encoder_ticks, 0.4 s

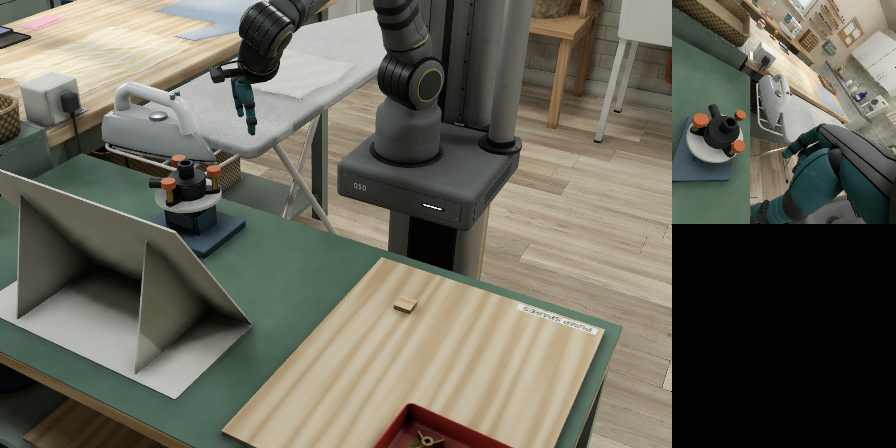R joints 23 14 16 91 -34 97 127, 399 -150 257, 0 0 -100, -64 -76 0, 40, tips 13 3 104, 12 75 105, 5 37 62. Torso joints 575. Base. Camera 1377 570 811, -74 -41 -53, -49 87 1
2305,2208,2234,3089,1659,3154,3488,40,13,3,104,12,75,105,5,37,62,575,0,0,2048

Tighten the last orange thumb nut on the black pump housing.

done
